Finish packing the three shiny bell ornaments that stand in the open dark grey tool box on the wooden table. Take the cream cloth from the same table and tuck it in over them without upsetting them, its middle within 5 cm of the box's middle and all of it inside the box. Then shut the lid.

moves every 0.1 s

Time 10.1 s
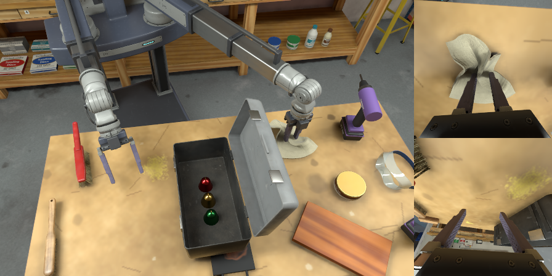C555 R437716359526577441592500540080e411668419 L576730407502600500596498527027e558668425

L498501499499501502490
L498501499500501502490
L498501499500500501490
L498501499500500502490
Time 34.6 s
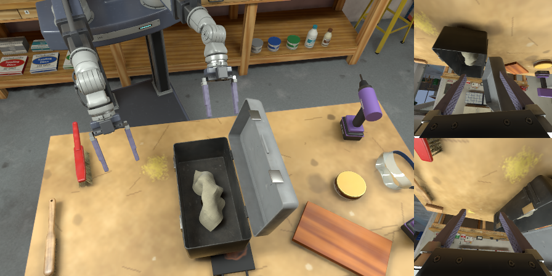C555 R437696359526577441592500540080e411648419 L515686399513560421594517528080e492648469

L543478497488497499500
L538477490488498498500
L529477484488499498500
L523477480488500499500
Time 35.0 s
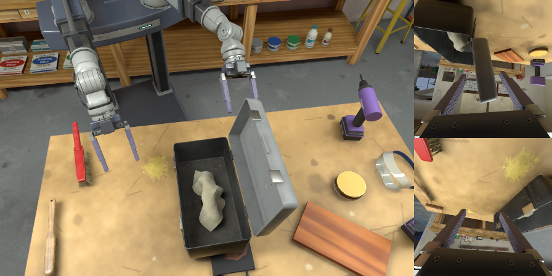C555 R437696359526577441592500540080e411648419 L528678395515547413594520527080e503648470

L517478478489500499500
L512480478490501499500
L503485484493501497500
L495490492497502495500
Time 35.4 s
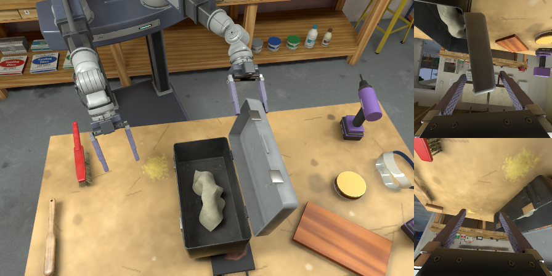C555 R438696359526577441592500540080e411648419 L532671387515537408595520524080e508648465

L489494497499503492500
L487495498499504491500
L486495497500504490500
L486495496500503490500
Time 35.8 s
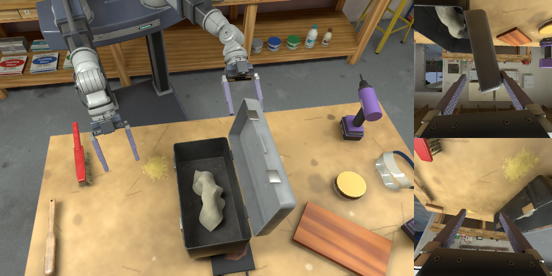C555 R438696359526577441592500540080e411648419 L528670387515534407597511520080e504648465

L489497497500502493500
L494498498
R500499500
L499499499500501500500
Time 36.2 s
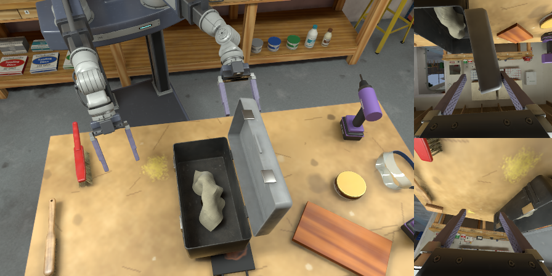C555 R438696359526577441592500540080e411648419 L526669386516533407598504519080e502648465

hold
hold
hold
L493498499500502496500
L486497497501503491500
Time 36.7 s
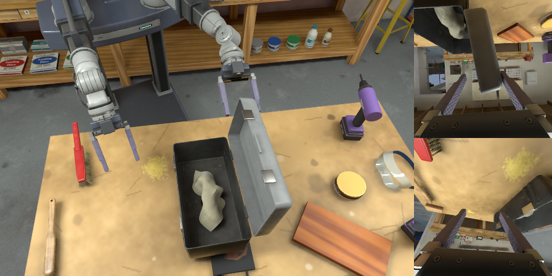C555 R438696359526577441592500540080e411648419 L525669386515533407598503517080e502648465

L480497496501505487500
L477498496502505485500
L476500497503506484500
L474501498504506483500
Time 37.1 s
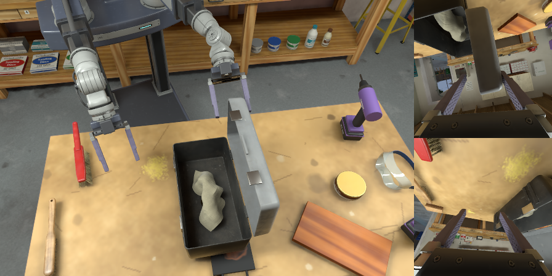C555 R438696359526577441592500540080e411648419 L517669384516533407598484511080e495648464

L474503499505506483500
L474504500506505483500
L474506500507504483500
L475507501508502482500
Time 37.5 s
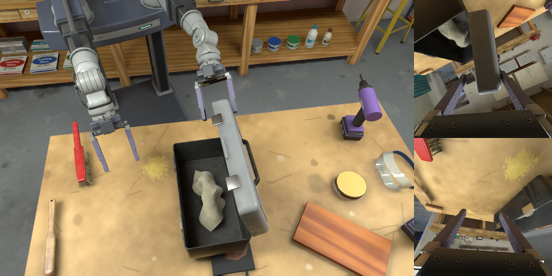C555 R438696359526577441592500540080e411648419 L507670384517535408592462503080e486648464

L477508501509501482500
L478510500510501483500
L479512498511502484500
L480513497512502484500
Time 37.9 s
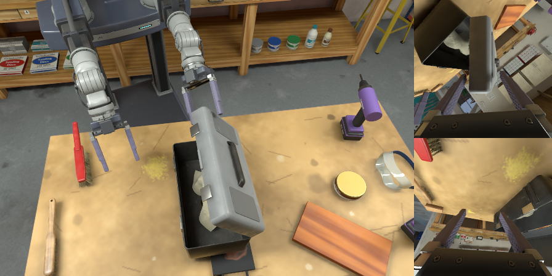C555 R437696359526577441592500540080e411648419 L499675384524542413581442495080e476648462

L481515496513502485500
L482516494514502486500
L484518493515503487500
L486519493516504489500
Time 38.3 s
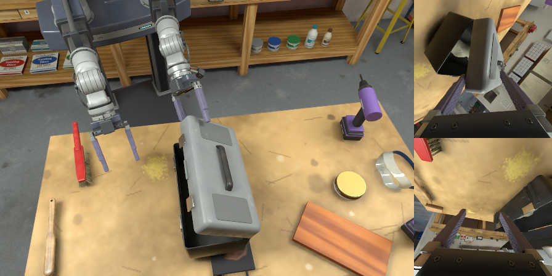C555 R437696359526577441592500540080e411648419 L492681382531552420568430481080e467648456

L489519495516505491500
L490519497515505493500
L491518501515507494500
L491518504515508496500
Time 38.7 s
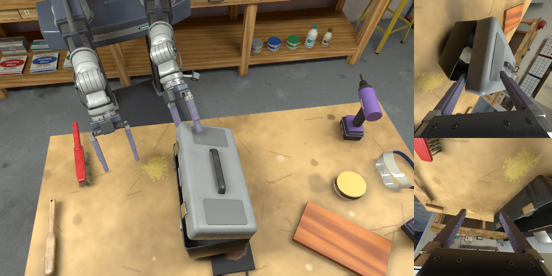C555 R437696359526577441592500540080e411648419 L487688381532564430559428462080e464648449

L492517506514509496500
L493517507514509497500
L494515507513509497500
L494515507513509497500
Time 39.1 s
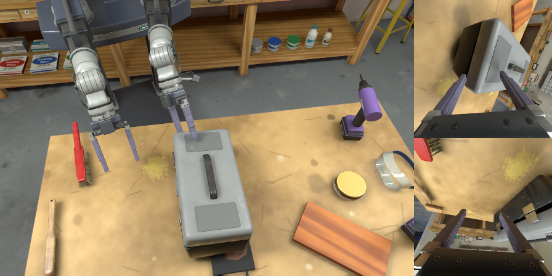C555 R437696359526577441592500540080e411648419 L485695383528574439549434443080e464648446

L497514505513510497500
L500513502513510497500
L503511501511510498500
L503511500510508499500
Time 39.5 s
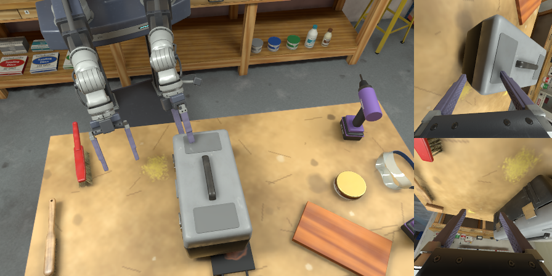C555 R437696359526576441592500540080e411648419 L484699384525581447538441428080e465648442

L503510499508505500500
hold
hold
hold
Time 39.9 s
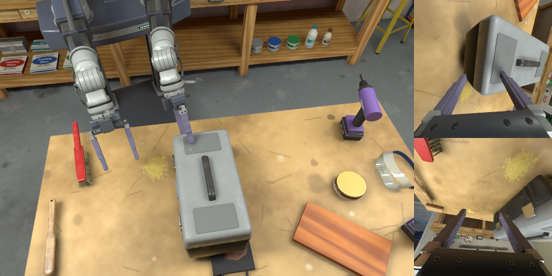C555 R437696359526576441592500540080e411648419 L484699385524581447533442426080e466648442

hold
L501505498503499502500
L502500497499498501500
L505492498494498498500
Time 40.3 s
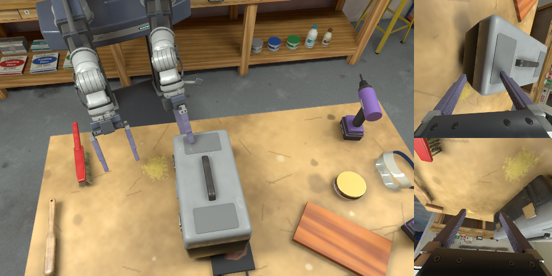C555 R437696359526577441592500540080e411648419 L485698384525580445534440428080e465648443

L509482499489499496500
L512475502485499494500
L514471503484500493500
L514468503483500492500
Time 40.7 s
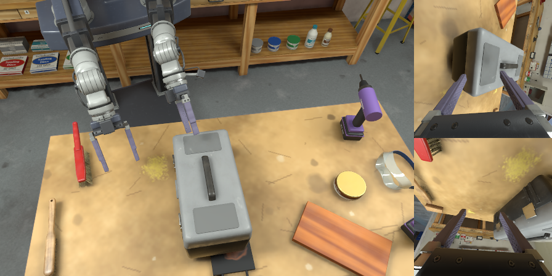C555 R437696359526577441592500540080e411648419 L489689384531566431529425441080e466648451

L513466503483500492500
L513464504483500492500
L513463504483500492500
L513462504483500492500
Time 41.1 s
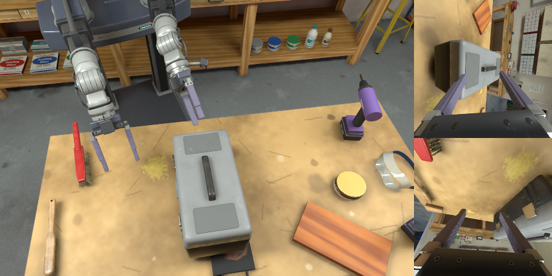C555 R437696359526577441592500540080e411648419 L494677386537545419520411460080e466648460

L512462504483500492500
L510467504486500493500
L508474503489500495500
L505485502494500497500
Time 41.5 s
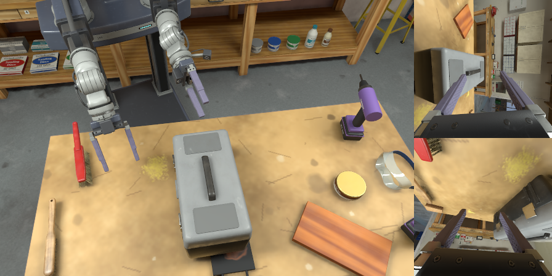C555 R437696359526576441592500540080e411648419 L498666387540529413513404474080e467648466

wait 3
L500499500
hold
hold
L501499499
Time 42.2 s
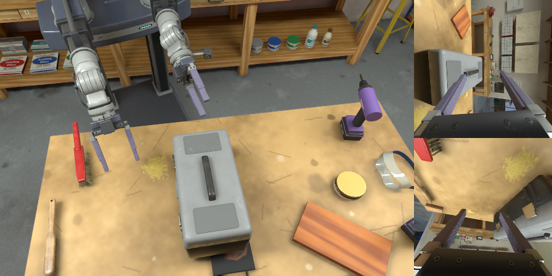C555 R437696359526577441592500540080e411648419 L498665387540526412512404476080e468648466

hold
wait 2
L500498501
R500494500e500495500 L500494501e500495501
R500486500e500486500 L500486500e500486500
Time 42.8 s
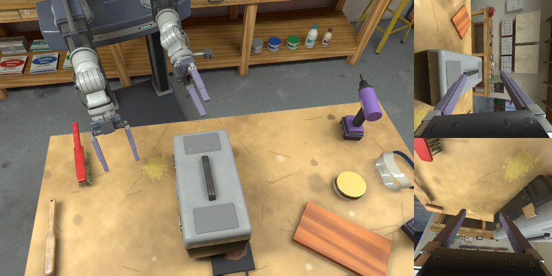C555 R438696359526577441592500540080e411648419 L499664387540526412512403477080e468648466

R500477500e500479501 L500477500e500479500
R500473501e500475501 L500473500e500475500
R500475501e500476501 L500475501e500476500
R500481501e500482500 L500481500e500482500
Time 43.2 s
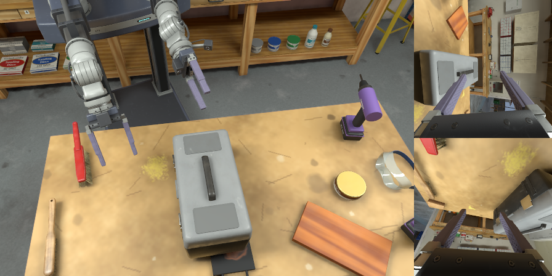C555 R437687359526577441592500540080e411639419 L499656387540526412512404476080e468639466

hold
L500497500
hold
hold
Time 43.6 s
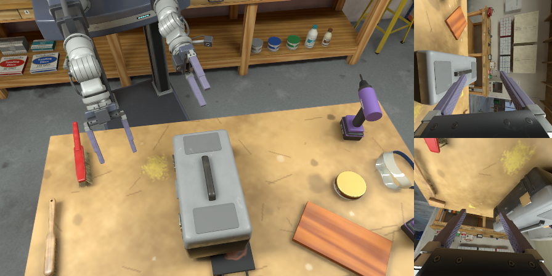C555 R437685359526577441592500540080e411637419 L499654387540526412512404476080e468637466

hold
hold
hold
hold
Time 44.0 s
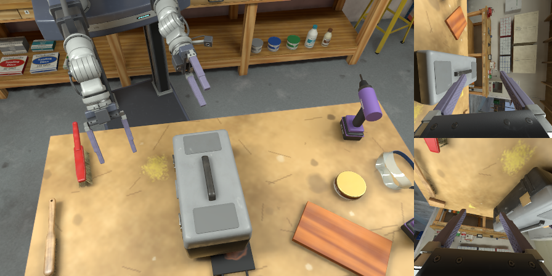C555 R437685359526577441592500540080e411637419 L499654387540526412512404476080e468637466

hold
hold
hold
hold
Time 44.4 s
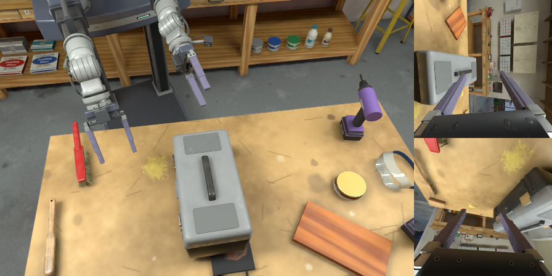C555 R437685359526577441592500540080e411637419 L499653387540526412512404476080e468637466

done
